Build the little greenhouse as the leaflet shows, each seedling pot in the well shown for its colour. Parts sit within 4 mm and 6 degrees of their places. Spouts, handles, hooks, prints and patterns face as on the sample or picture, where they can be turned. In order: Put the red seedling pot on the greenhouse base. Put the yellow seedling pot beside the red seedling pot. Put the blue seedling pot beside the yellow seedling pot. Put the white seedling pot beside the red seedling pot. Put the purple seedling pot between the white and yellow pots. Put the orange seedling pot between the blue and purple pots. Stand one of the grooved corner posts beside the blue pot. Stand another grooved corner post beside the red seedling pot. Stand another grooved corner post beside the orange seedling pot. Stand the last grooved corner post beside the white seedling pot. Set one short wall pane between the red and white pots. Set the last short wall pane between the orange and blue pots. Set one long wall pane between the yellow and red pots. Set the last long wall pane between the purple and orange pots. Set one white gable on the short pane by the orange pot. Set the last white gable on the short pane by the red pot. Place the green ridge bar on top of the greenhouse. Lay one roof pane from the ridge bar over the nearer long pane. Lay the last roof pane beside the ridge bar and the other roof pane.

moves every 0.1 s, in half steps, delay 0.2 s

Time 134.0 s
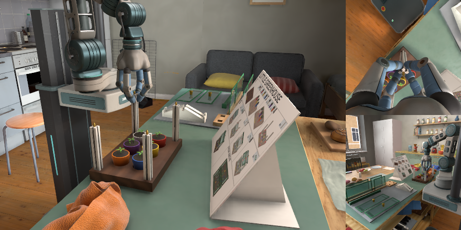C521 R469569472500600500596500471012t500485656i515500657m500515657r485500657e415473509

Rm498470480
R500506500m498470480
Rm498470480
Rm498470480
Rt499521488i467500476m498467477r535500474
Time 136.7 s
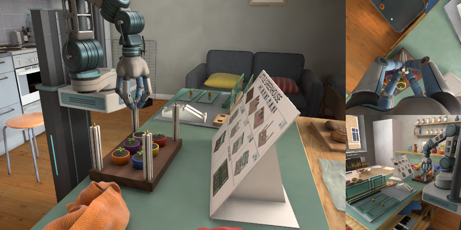C521 R468575472501600499596498471017t500482656i518500657m500518657r482500657e415473508

Rm500502501
hold
hold
R501484498502500501500
R501468498503500502500
R502454501
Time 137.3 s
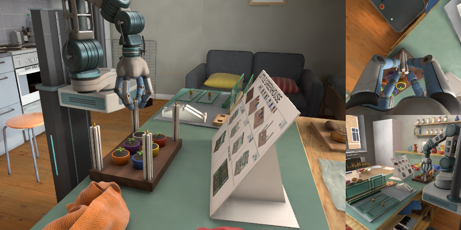C521 R468575472501600499596499471030t500475657i525500657m500524658r476500657e416473508

R508446506500498500500m500499500
R525446516500494500500t500505498i491500496m500491496r508500496
R544454528502492501500t500502501i498500500m500498500r502500500
R569466541502488501500t500506497i489500495m500488495r511500495
R585476550500486500500t500512494i480500490m500480489r520500490
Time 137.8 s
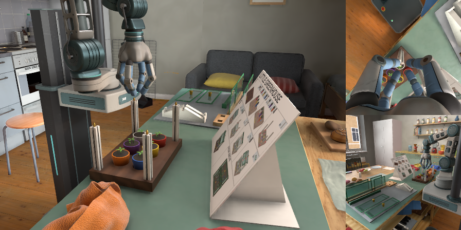C521 R472562475501600500596499473024t500478656i521500656m500520656r479500656e413473510

R593488556500484500500t500499501i503500502m500504502r497500502
R595496557500482500500
R593502559500480500500i511500505m500511505
R591502559500478500500
R591502559501478498500
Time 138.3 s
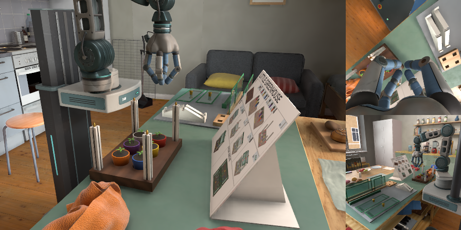C521 R494557488500600500599500487021t500479657i519500656m500519657r481500656e425473507

R592504560501478498500
R591504562501478498500
R590504564500478497500
R587504564500478497500
R587504564500478500500
